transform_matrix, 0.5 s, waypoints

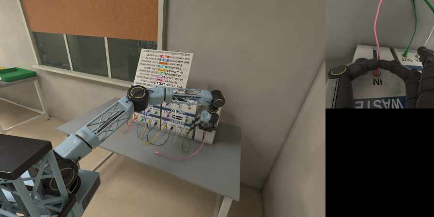R 654 -656 139, 23 9 -97, 13 98 13, 0, tips 0 -14 159, 30 95 176, 0 7 161, -30 95 176. Base. Camera -340 -492 774, 88 13 -45, 16 -99 4
matrix: -0.965 0.125 0.232 0.654 0.151 0.984 0.094 -0.656 -0.217 0.126 -0.968 0.139; gripper: 0.000; thumb: 0.000 -0.014 0.159; index: 0.030 0.095 0.176; middle: 0.000 0.007 0.161; ring: -0.030 0.095 0.176
base: 0.000 0.000 0.000

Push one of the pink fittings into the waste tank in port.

matrix: -0.964 0.117 0.239 0.660 0.143 0.985 0.093 -0.656 -0.225 0.124 -0.966 0.141; thumb: 0.000 0.002 0.148; index: 0.030 0.098 0.175; middle: 0.000 -0.016 0.144; ring: -0.030 0.097 0.175
